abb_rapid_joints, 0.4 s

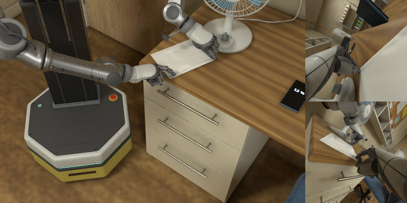R joints 57 -15 -103 53 -144 -3 -154, 282 390 731, -1 45 -89, -6 89 45, 0, tips 27 85 102, 30 116 131, 5 44 70, -11 41 64. L joints -44 62 -27 107 -44 -63 107, 197 616 767, 0 51 -86, -82 -49 -30, 0, tips 19 -51 134, 17 -61 137, 7 -49 68, -11 -47 60. Torso joints 798. Camera 1208 252 1764, -63 8 -77, 13 99 -1
T_ROB_R: MoveAbsJ [57.2,-15.3,-103.0,52.9,-144.0,-3.1,-153.7], vmax, fine, tool0;
T_ROB_R: g_MoveTo 0.0;
T_ROB_R: Set_thumb [27.1,85.0,102.3];
T_ROB_R: Set_index [30.4,116.2,131.2];
T_ROB_R: Set_middle [5.4,43.9,69.9];
T_ROB_R: Set_ring [-10.8,40.5,63.5];
T_ROB_L: MoveAbsJ [-44.1,61.6,-27.2,106.9,-44.3,-62.9,107.2], vmax, fine, tool0;
T_ROB_L: g_MoveTo 0.0;
T_ROB_L: Set_thumb [18.6,-51.2,134.3];
T_ROB_L: Set_index [17.0,-61.3,136.6];
T_ROB_L: Set_middle [7.0,-48.7,67.9];
T_ROB_L: Set_ring [-10.7,-46.6,60.2];
Set_torso [798.0];

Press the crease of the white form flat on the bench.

T_ROB_R: MoveAbsJ [59.1,-10.1,-98.7,63.1,-142.9,3.7,-156.2], vmax, fine, tool0;
T_ROB_R: Set_thumb [27.1,84.6,102.8];
T_ROB_R: Set_index [30.4,110.8,133.0];
T_ROB_R: Set_middle [5.8,43.4,70.0];
T_ROB_R: Set_ring [-10.7,40.4,63.7];
T_ROB_L: MoveAbsJ [-44.7,62.0,-26.7,107.9,-43.9,-63.3,106.8], vmax, fine, tool0;
T_ROB_L: g_MoveTo 0.3;
T_ROB_L: Set_thumb [19.2,-64.0,128.6];
T_ROB_L: Set_index [20.2,-42.5,129.6];
T_ROB_L: Set_middle [7.0,-48.2,68.4];
T_ROB_L: Set_ring [-10.7,-46.2,61.0];
